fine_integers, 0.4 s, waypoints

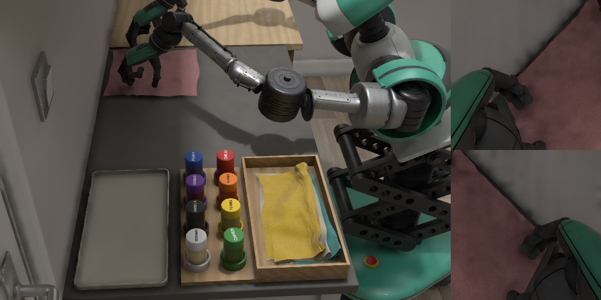R 752 -234 32, 3 1 -100, 98 19 3, 49, tips 15 15 124, 23 79 126, 6 79 126, -10 40 66, -21 39 59. L 758 -40 32, 3 0 -100, -97 25 -3, 50, tips 15 -14 125, 24 -79 126, 6 -79 125, -10 -40 66, -21 -39 60. Base. Camera 630 1296 863, -6 -78 -63, -100 6 1
75198,-23404,3162,19944,24064,317,4932,1491,1465,12449,2349,7893,12589,649,7900,12563,-985,4001,6612,-2140,3866,5928,75809,-3988,3196,-19100,24721,-295,4977,1530,-1409,12458,2359,-7872,12583,639,-7901,12536,-996,-4039,6579,-2120,-3932,5967,0,0,0

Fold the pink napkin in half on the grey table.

75184,-23313,1602,19937,24067,326,4947,1497,1460,12448,2344,7831,12592,646,7909,12562,-990,3999,6620,-2087,3878,5861,75719,-3871,1586,-19091,24734,-300,5006,1544,-1386,12458,2354,-7808,12585,636,-7909,12535,-1003,-4034,6521,-2090,-3936,5972,-15,27,1
